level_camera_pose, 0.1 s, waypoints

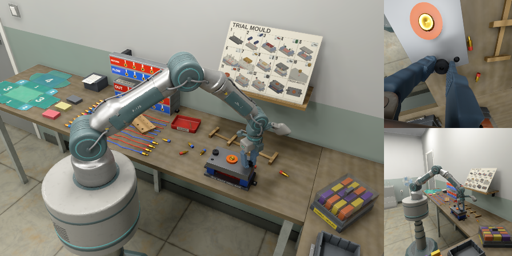R 288 944 1015, 7 100 5, 85 -8 52, 27. Camera 1059, 1 60 80, 100 -2 0
R572736504507600505585492552027

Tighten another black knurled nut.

R572736504508600504590491542018
